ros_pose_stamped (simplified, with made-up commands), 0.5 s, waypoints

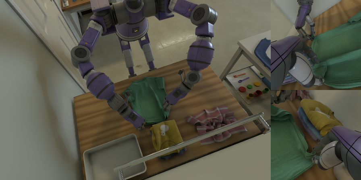R 676 -158 30, 4 3 -100, 79 61 5, 0, tips 16 49 121, 22 59 126, 3 54 124, -13 50 122. L 619 36 51, 6 -17 -98, -34 92 -18, 32, tips 15 -23 125, 21 -70 125, 4 -71 125, -12 -71 122. Base. Camera 943 -155 872, -50 3 -86, 25 96 -11
right_pose: {position: {x: 0.6763, y: -0.1583, z: 0.0299}, orientation: {x: 0.440, y: 0.898, z: 0.023, w: 0.013}}
right_gripper: {position: 0.0000}
right_thumb: {thumb_x: 0.0164, thumb_y: 0.0488, thumb_z: 0.1206}
right_index: {index_x: 0.0221, index_y: 0.0591, index_z: 0.1265}
right_middle: {middle_x: 0.0029, middle_y: 0.0536, middle_z: 0.1243}
right_ring: {ring_x: -0.0127, ring_y: 0.0500, ring_z: 0.1220}
left_pose: {position: {x: 0.6194, y: 0.0357, z: 0.0506}, orientation: {x: -0.174, y: 0.980, z: -0.090, w: 0.014}}
left_gripper: {position: 0.0323}
left_thumb: {thumb_x: 0.0151, thumb_y: -0.0232, thumb_z: 0.1246}
left_index: {index_x: 0.0209, index_y: -0.0703, index_z: 0.1254}
left_middle: {middle_x: 0.0040, middle_y: -0.0707, middle_z: 0.1252}
left_ring: {ring_x: -0.0124, ring_y: -0.0711, ring_z: 0.1215}
base: {forward: 0.0000, left: 0.0000, turn_left: 0.000}

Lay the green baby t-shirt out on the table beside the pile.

right_pose: {position: {x: 0.6763, y: -0.1582, z: 0.0297}, orientation: {x: 0.440, y: 0.898, z: 0.023, w: 0.013}}
right_thumb: {thumb_x: 0.0194, thumb_y: 0.0694, thumb_z: 0.1095}
right_index: {index_x: 0.0196, index_y: 0.0365, index_z: 0.1166}
right_middle: {middle_x: 0.0044, middle_y: 0.0462, middle_z: 0.1203}
right_ring: {ring_x: -0.0127, ring_y: 0.0499, ring_z: 0.1220}
left_pose: {position: {x: 0.6254, y: 0.0391, z: 0.0347}, orientation: {x: -0.084, y: 0.996, z: -0.036, w: 0.001}}
left_gripper: {position: 0.0326}
left_thumb: {thumb_x: 0.0150, thumb_y: -0.0233, thumb_z: 0.1241}
left_index: {index_x: 0.0209, index_y: -0.0706, index_z: 0.1261}
left_middle: {middle_x: 0.0040, middle_y: -0.0711, middle_z: 0.1259}
base: {forward: 0.0001, left: 0.0000, turn_left: 0.000}
